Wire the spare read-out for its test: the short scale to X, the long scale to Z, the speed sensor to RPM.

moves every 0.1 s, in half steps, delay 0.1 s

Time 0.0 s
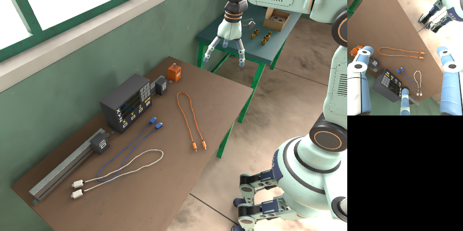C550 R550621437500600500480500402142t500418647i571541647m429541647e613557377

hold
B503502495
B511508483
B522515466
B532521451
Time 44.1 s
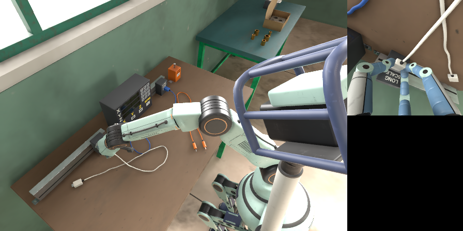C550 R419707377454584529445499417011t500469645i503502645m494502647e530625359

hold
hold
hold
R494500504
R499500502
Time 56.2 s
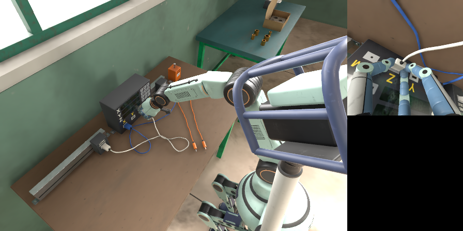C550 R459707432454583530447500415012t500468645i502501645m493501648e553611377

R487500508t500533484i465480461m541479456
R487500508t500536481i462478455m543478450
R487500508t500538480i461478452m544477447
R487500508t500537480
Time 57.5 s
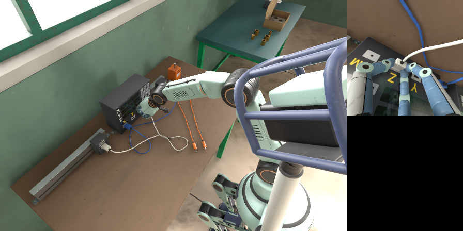C550 R457707434454584530446500416011t500469645i502502645m494502647e552612378

R500500500
R503500499
R503500499
hold
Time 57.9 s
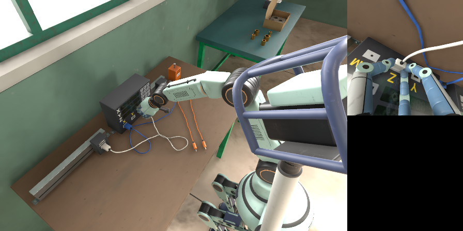C550 R457707434453583530447500415011t500469645i502502645m493502647e552612377

hold
Rt500497500i488493491m519492487
Rt500495500i505502502m500502499
Rt500495500
Rt500499499
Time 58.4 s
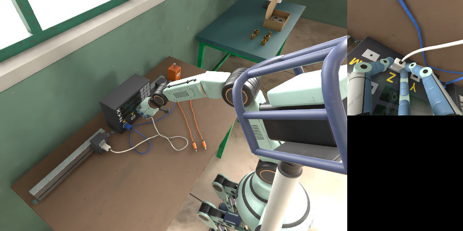C550 R457707433453583530447500415017t500464645i504502646m492502648e552612377

Rt500502499m501501499
Rt500502501
Rt500501502
hold
hold
Ri500500499
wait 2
R507486492500504500500
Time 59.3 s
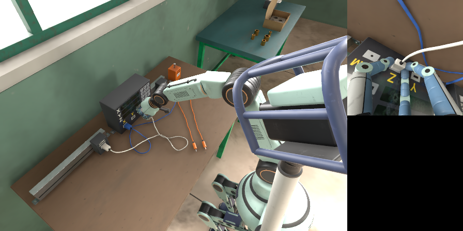C550 R458707433453583530447500415019t500465646i507504646m492504647e552612377

R515474486498508499500
R519472481497516497500
R521478482496526494500
R523482482494534492500
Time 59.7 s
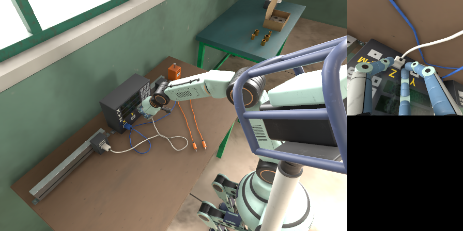C550 R460703431456584532441500419019t500465646i507504646m492504647e555609375

R525484481492538491500
R525488483492538493500
R525490483493538496500
R525492483493538496500
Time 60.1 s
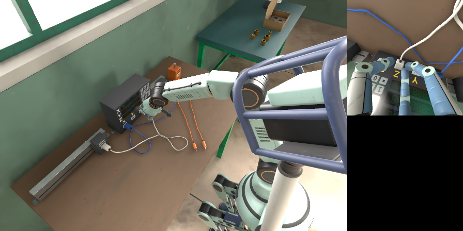C550 R466700427470588537422500438019t500465646i507504646m492504647e557608372

R525494483491538495500
R524498485491538495500
R521500486491536495500
R521498486490538497500
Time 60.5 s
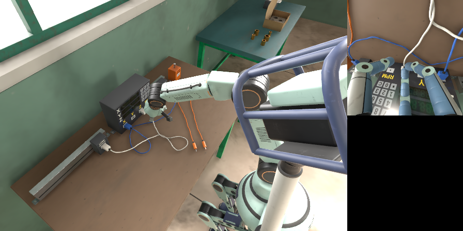C550 R472699423484591539407499463019t500465646i507504646m492504647e557607370

R521498486492538498500
R523500487492538499500
R521500488492536499500
R523498488492538499500
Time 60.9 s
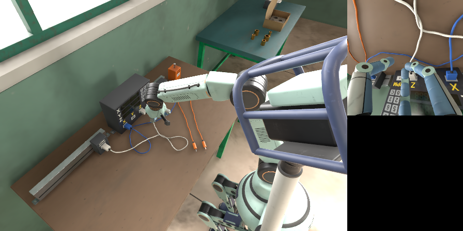C550 R477698420496593536400500490019t500465646i507504646m492504647e556608370

R521498488492538499500
R521500488494538500500
R521500488493538502500
R521500488493538502500
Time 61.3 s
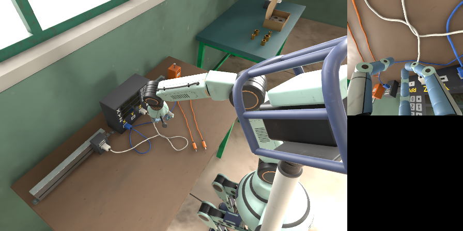C550 R482698418506595530402500519019t500465646i507504646m492504647e555608370

R522498490495538503500
R520500490496538501500
R521500488496538501500
R521500488495538503500
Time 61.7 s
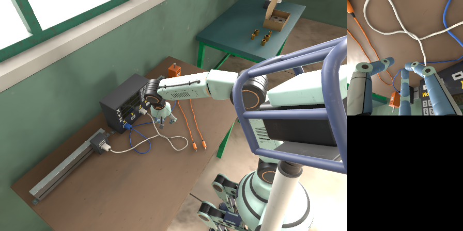C550 R487698415512596524412500547019t500465646i507504646m492504647e556608370

R520498490497538503500
R521500488497538501500
R521500488497538501500
R520500490497538501500
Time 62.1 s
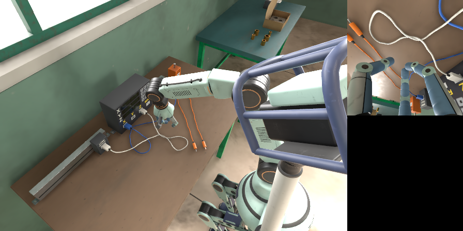C550 R492698412516597517429500570019t500465646i507504646m492504647e557607370

R520500490500538500500
R521500488500538500500
R520498490500536500500
R513498494500522500500
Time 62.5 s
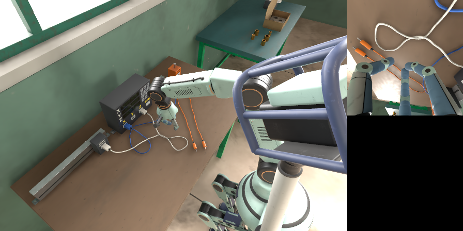C550 R496698409520597511452500588019t500465646i507504646m492504647e559606370

hold
R500502500
R500502500498500499500
R500500500
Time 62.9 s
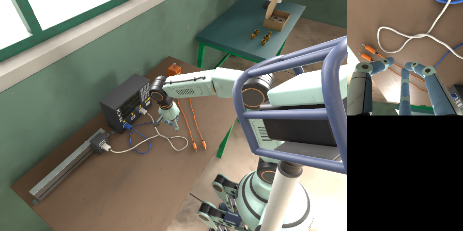C550 R498698409521597509461500592019t500465646i507504646m492504647e560606370

R500500500500500500500
R500500500500502500500
R508500496500516500500
R518500491501532498500
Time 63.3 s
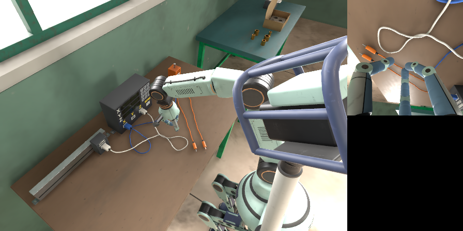C550 R498698408521597508462500592019t500465646i507504646m492504647e559606370

R523498488501538498500
R521498488501538498500
R521500488501538498500
R522500490501538498500
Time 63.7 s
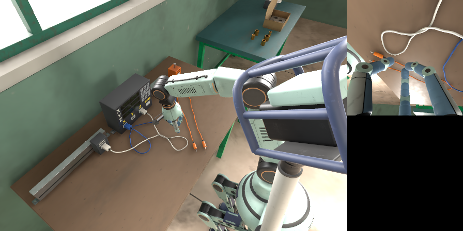C550 R503698406524597502491500600019t500465646i507504646m492504647e562605370

R523500488499538497500
R523500488499538496500
R521500488497540495500
R523498488497538495500
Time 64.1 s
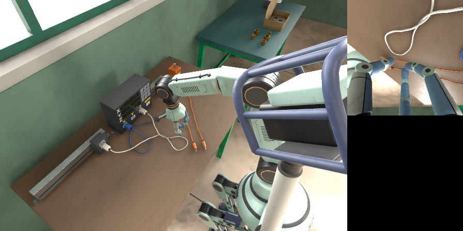C550 R508698403526596495520500598019t500465646i507504646m492504647e564604370

R523500488497538495500
R523500487497538495500
R523502487497538495500
R525502487497538495500
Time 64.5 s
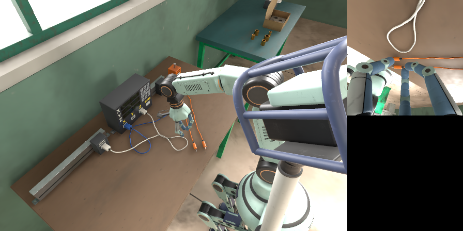C550 R512697401526595486544501590019t500465646i507504646m492504647e565603370

R525504489496538494500
R525504489496538494500
R525508487496538494500
R526510485494536494500
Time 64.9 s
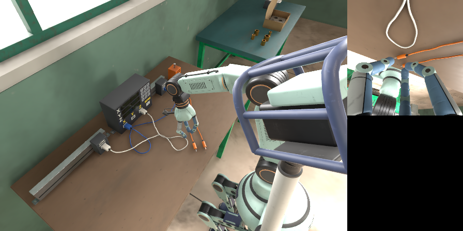C550 R518698398525594476568500573019t500465646i507504646m492504647e568602369

R525512487493538496500
R525516489493538496500
R525522489493536496500
R520526490492536498500
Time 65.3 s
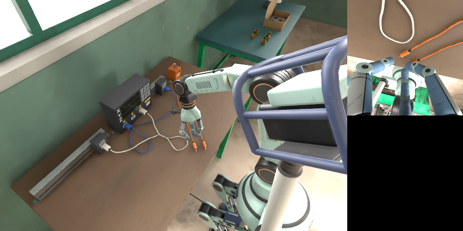C550 R523701394520592465586500551019t500465646i507504646m492504647e570601369

R515528492494532498500
R512526496494528498500
R508522496496522499500
R504518499498514499500
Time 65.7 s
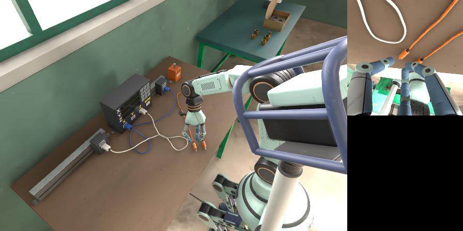C550 R527707392512589457596501528019t500465646i507504646m492504647e571601370

R503516499498508499500
R500514500
R500510500
hold
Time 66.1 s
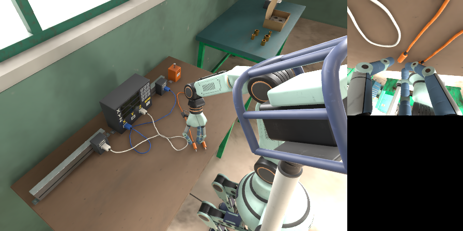C550 R527711392509589454598500520019t500465646i507504646m492504647e570602372

R500502500
hold
hold
hold
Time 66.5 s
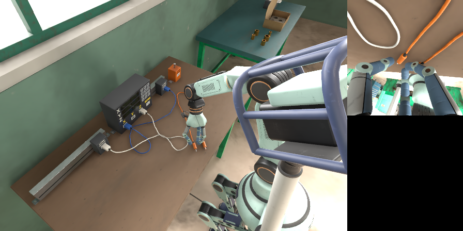C550 R527711392509589455598500520019t500465646i507504646m492504647e570602372

R502504501
R502508501
R502512501
R503516499
R502518501
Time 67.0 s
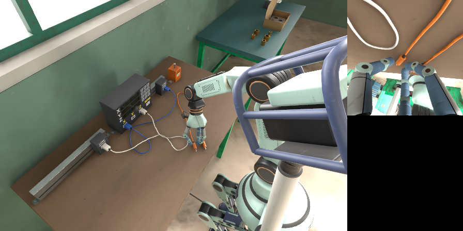C550 R528713392509589454598500520019t500465646i507504646m492504647e569603373

R502518501
R500516500
R500514500
Rt500499500i502500502
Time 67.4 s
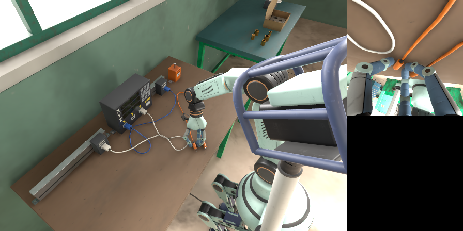C550 R528716392509589454598500520018t500465646i506504645m492504647e568603374

R500508500503498499500t500499501i504501504
Ri506501505
R500508500501500498500i508502505
Rt500505500i504502501m500501499
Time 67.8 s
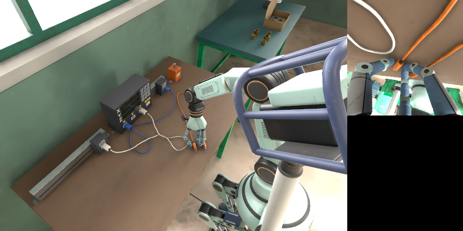C550 R528716392509589455598501522018t500465646i504503646m491504647e568603374

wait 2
Rt500505500m501500500
hold
Rt500505500
Rt500507498i496496497m509496495
Rt500521492i481488485m524487483
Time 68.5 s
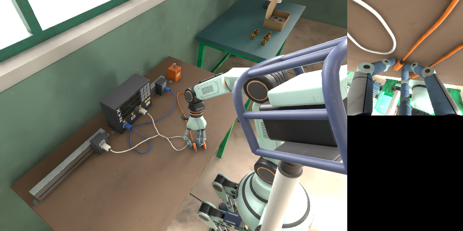C550 R527716392508589455598502521018t500467647i505504645m491505647e568603374

Rt500532484i470482470m534481468
Rt500529485i467483467m534483466
Ri467484468
Rt500525487m534484467
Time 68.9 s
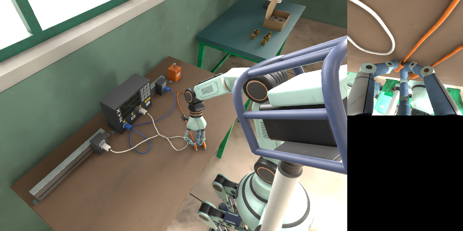C550 R528717392509589455598501521006t500477643i504500643m495500644e568603374

hold
hold
R501488504501498498500
R500472513503494499500
R498466525504484501500t500522489i469484471m532485470
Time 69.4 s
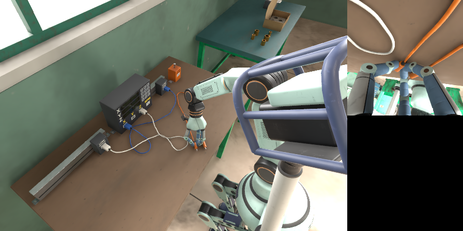C550 R528716393510589455598500522005t500477643i504500643m495500644e568603374

R500470534506472502500t500516493i474487479m527488478
R500474540508466502500t500515493i475488480m526488479
R499480542508464502500
R497486541508464502500t500516493i474487480
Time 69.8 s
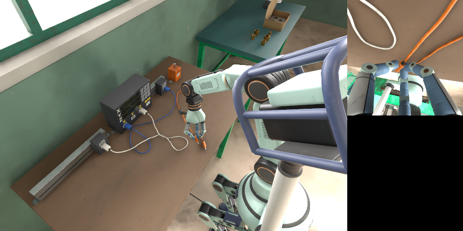C550 R528709400516591461592501539006t500477643i504500644m494500645e568603373

R496490543508462502500
R499492542507462504500i474487479
R500492540506462506500t500517493
R500494538506462506500
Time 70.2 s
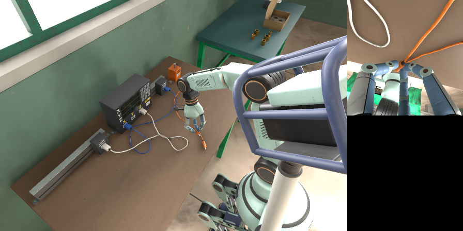C550 R528707409523593472577500563006t500477644i504500644m494500645e567604375

R500496538507462504500m527488478
R499496535504464506500t500518492
R499496535504464506500m528488478
R501498536504462506500
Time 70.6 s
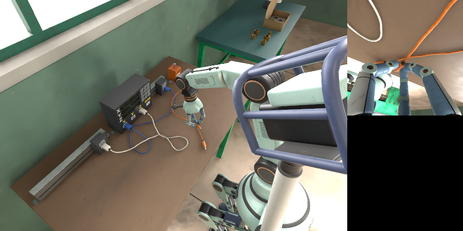C550 R527706418525595482556501583006t500477644i504500644m494500645e566604375

R500498534504462506500
R500498534503462505500
R500498534502462507500
R502498532503464505500
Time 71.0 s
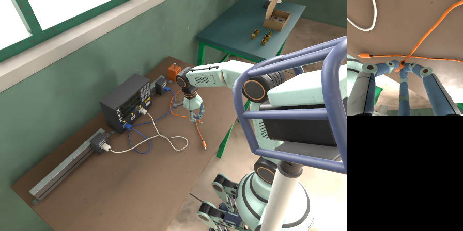C550 R527705426524597492530500595006t500477644i504500644m494500645e566605376

R501498534503462505500
R500498534501462504500
R500498534501462504500
R500498532499462504500
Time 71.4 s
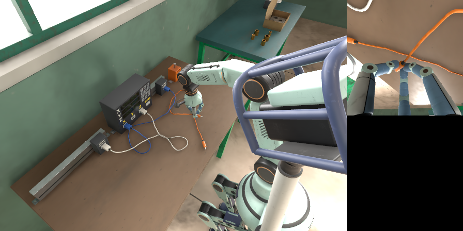C550 R527705433522598499502500600006t500477644i504500644m494500645e566605377

R500500532499464504500
R500500532501464503500
R500500532501462503500
R500500532499462502500
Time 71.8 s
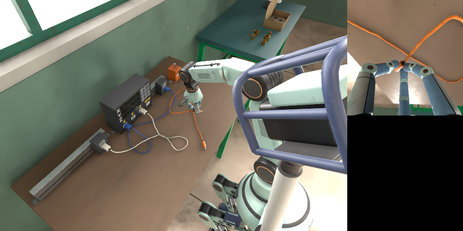C550 R527705441518598505474500597006t500477644i504500644m494500645e566605378

R500500532500462500500
R500500532500462500500
R500500532500462500500
R500500532500462500500
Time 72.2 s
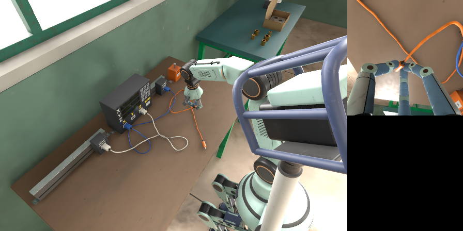C550 R527705448516598509447501585006t500477644i504500644m494500645e566606380

R500500532501462498500
R500502532501462498500
R501502530503464499500
R500500519502478501500
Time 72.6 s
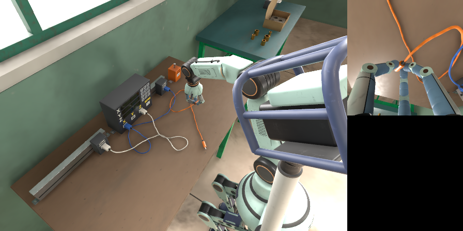C550 R527705455513598513425501566006t500477644i504500644m494500645e565607383

hold
hold
R500500500
R501500503500498500500
R499500515501484498500
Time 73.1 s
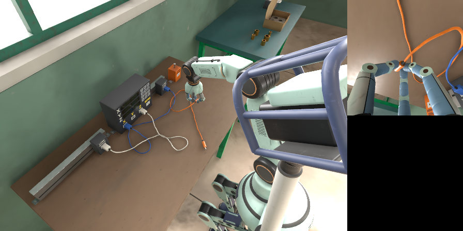C550 R527705457511598515419501558006t500477644i504500644m494500645e566608383

R500502525503470499500
R500502532503464499500
R502502532503462497500
R501502534505462497500
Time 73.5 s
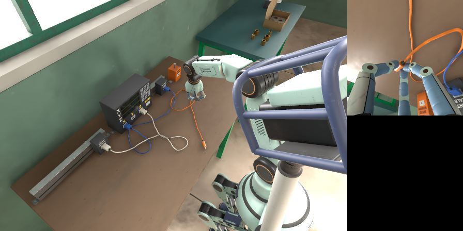C550 R527705462509598518409501542006t500477644i504500644m494500645e565608385

R501502534504462499500
R501502534504462499500
R500502532506462500500
R500504534506462500500
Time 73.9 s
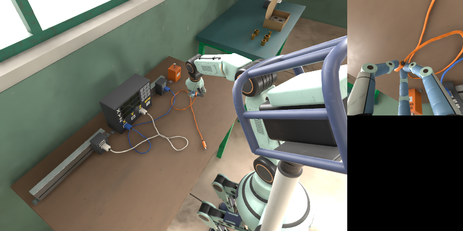C550 R527706470504597523401501514006t500477644i504500644m494500645e565609387

R501504534506462500500
R501504536506462500500
R501502536508462501500
R500504538508462502500
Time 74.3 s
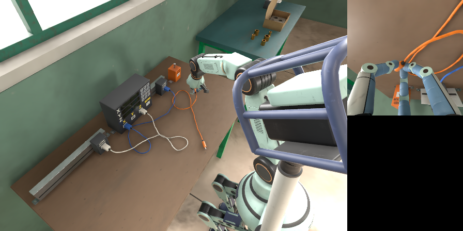C550 R527707478497596527401501486006t500477644i504500644m494500645e566611390

R500504538508462502500
R500506538508464502500
R500504540508464502500
R499506542507462504500
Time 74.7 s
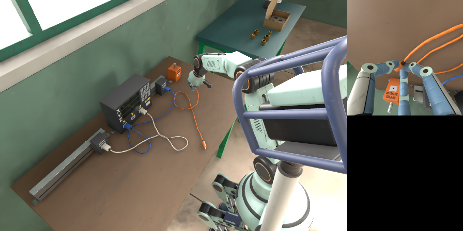C550 R527708486487594530409501458006t500477644i504500644m494500645e567613394

R498506544509462505500
R496508545509462505500
R494508544506464506500
R491510541504468506500t500519490i472486476m529487475
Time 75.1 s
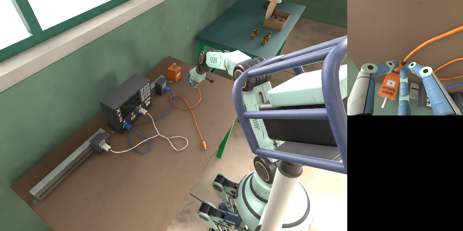C550 R526709496475592530425501434006t500477644i504500644m494500645e568617401

R490508537504472506500t500518492i474487479m528488478
R489508528505478504500
R489508522503484503500i474487478
R489506515501492503500i473486478
